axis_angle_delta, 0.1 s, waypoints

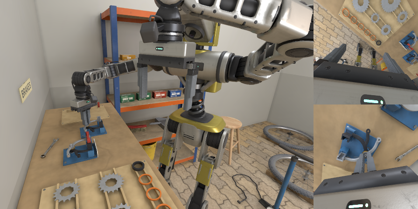R 381 -382 916, 0 0 -100, 98 19 0, 9. L 476 111 1167, 0 0 -100, 0 -100 0, 110. Base. Camera 785 310 1283, -77 -54 -34, -59 81 4

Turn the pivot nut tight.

right position: -0.1 -0.1 0.0; rotation: 0.00 0.00 -1.00 53.5; gripper: 0.0
left position: 0.0 -0.1 0.0
base: 0.0 0.0 0.0
